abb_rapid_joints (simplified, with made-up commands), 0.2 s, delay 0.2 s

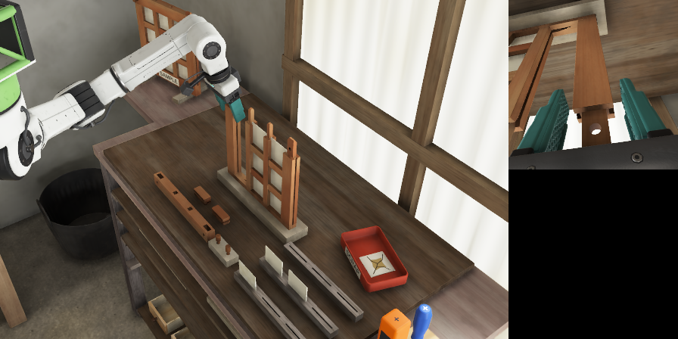R joints -29 65 57 80 -53 -98 -11, 936 -100 1104, 27 -12 -96, 41 91 0, 56. Torso joints 547. Base. Camera -140 -813 1980, 66 39 -64, 51 -86 0
MoveAbsJ [-28.7,64.6,57.2,80.2,-52.5,-97.6,-11.5], v10, fine, tool0;
g_MoveTo 56.3;
Set_torso [547.0];
Set_base [0.0,0.0,0.0];

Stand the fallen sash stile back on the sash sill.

MoveAbsJ [-20.5,70.6,56.9,62.8,-55.9,-106.2,-6.9], v400, fine, tool0;
Set_base [-0.1,0.1,0.0];
